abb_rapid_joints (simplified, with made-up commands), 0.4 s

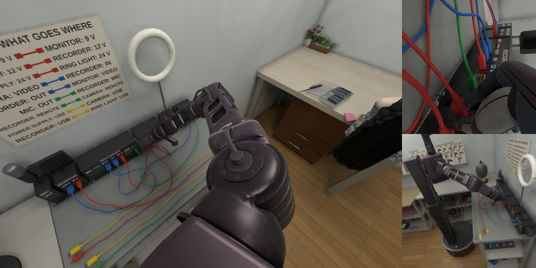R joints 60 56 -108 71 28 14 -2, 542 -303 58, 59 -16 -79, 31 95 4, 2, tips 11 28 105, 13 49 106, 6 38 52, -9 36 47, -19 35 43. Torso joints 734. Base. Head -59 52. Camera 89 -68 698, 31 -53 -79, -86 -51 0
MoveAbsJ [60.3,55.8,-107.9,70.7,28.3,13.6,-1.9], v10, fine, tool0;
g_MoveTo 2.4;
Set_thumb [11.1,28.1,104.8];
Set_index [13.2,48.6,106.0];
Set_middle [5.9,37.7,52.2];
Set_ring [-8.9,36.2,46.7];
Set_little [-18.8,34.8,42.9];
Set_torso [734.2];
Set_base [0.0,0.0,0.0];
Set_head [-59.5,52.0];

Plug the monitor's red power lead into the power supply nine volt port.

MoveAbsJ [59.5,56.3,-106.8,71.9,28.4,12.8,-2.8], v20, fine, tool0;
g_MoveTo 0.0;
Set_thumb [14.4,35.2,102.6];
Set_index [13.7,42.8,104.0];
Set_middle [4.9,37.7,54.2];
Set_ring [-8.9,35.2,48.7];
Set_little [-17.8,34.8,43.9];
Set_base [0.1,0.0,0.0];
